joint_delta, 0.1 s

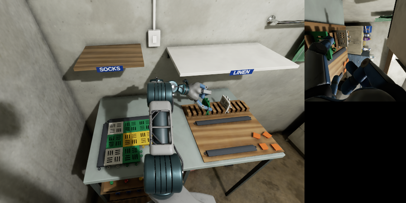R joints -34 42 55 73 76 10 84, 612 -285 1006, -4 -96 -28, -72 -17 68, 52, tips 0 -87 158, -24 0 96, 0 -17 125, -87 0 157. Torso joints 562. Base. Camera 23 150 1541, 73 -11 -67, -15 -99 0

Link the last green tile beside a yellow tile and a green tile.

R559426551406519512457497t500500500i500500502m500497496r500500500 B500500500
